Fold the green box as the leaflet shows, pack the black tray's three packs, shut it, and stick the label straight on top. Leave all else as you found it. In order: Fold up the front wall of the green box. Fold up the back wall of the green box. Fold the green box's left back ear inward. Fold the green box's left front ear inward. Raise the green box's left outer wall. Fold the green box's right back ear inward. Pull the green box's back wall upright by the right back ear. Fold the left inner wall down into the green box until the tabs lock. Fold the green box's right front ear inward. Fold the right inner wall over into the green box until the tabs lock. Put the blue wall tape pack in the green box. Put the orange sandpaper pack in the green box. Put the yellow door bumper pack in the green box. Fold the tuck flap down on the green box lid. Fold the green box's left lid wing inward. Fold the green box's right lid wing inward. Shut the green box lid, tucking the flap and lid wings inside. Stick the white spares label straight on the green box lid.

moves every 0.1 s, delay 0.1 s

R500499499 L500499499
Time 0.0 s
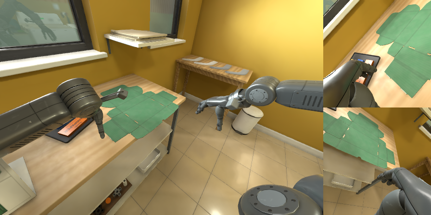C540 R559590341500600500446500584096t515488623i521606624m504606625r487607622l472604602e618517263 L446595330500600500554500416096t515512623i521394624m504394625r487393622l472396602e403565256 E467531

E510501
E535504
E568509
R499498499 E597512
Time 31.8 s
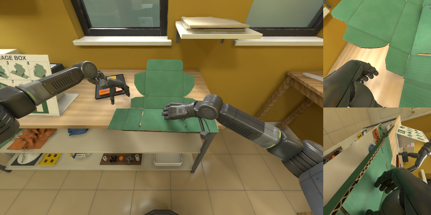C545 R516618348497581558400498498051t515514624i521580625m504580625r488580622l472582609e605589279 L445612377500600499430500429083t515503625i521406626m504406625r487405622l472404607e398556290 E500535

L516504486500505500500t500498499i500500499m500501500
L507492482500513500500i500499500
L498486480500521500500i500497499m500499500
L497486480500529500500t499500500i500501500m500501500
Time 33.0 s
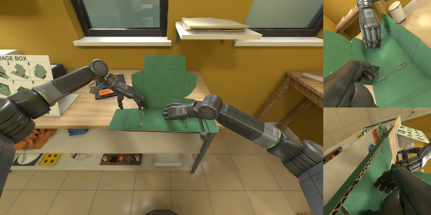C545 R516618349497581558400498498051t515514624i521580626m504580625r488580622l472582609e605589279 L463610358500600500400500500080t515501625i521406625m504406625r487406622l473404607e403560293 E500535

L530512504500500500500
L521512508e520503511
L513509508
L504502504
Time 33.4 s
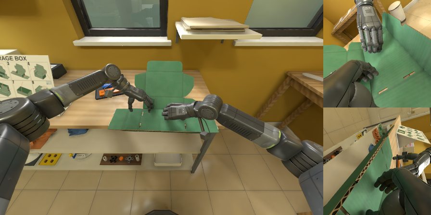C545 R516618349497581558400498498051t515514624i521580626m504580625r488580622l472582609e604589279 L474615359500600500400500501080t515501625i521406625m504406625r488406622l473404607e410562297 E500535

Ri502498500 L499495499
L493484495r500499500
L491474493
L492462492r500499500
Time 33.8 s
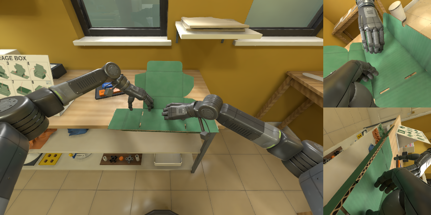C545 R516618348497581558400498498051t515514624i521580625m504580625r488580622l472582609e604589279 L472610358500600500400500501080t515501625i521406625m504406625r488406622l473404607e408560296 E500535

L492456489
L489460479e479479488
L483470467499499500500e467483478
L476484452499498500500e456491469
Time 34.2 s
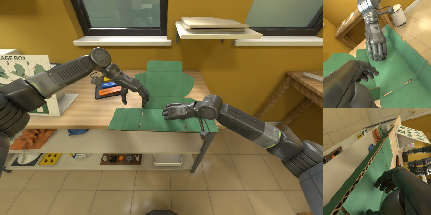C546 R516618348497581558400498497051t515514624i521580625m504580625r488580622l472582609e604589279 L467594350500600500400500500080t515501625i521406625m504406625r488405622l473404607e399552291 E500535

L472494442e450499459
L469500436500498500500e449502451
Ri503498501 L469499435e455502449
L470500437499498500500e460503446
